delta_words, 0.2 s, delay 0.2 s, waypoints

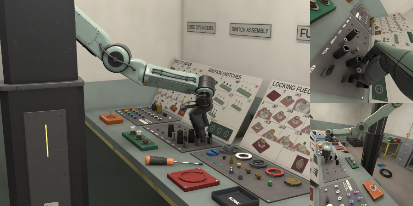R 186 497 1591, 20 98 5, -21 -1 98, 13, tips 19 34 148, 21 79 150, 8 53 90, -13 48 80. Base. Camera 1347, 0 22 98, 100 1 0

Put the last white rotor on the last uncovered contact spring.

R down 5 tipaway 0 open 1t500500500i500500500m500500499r500500501 B500500500
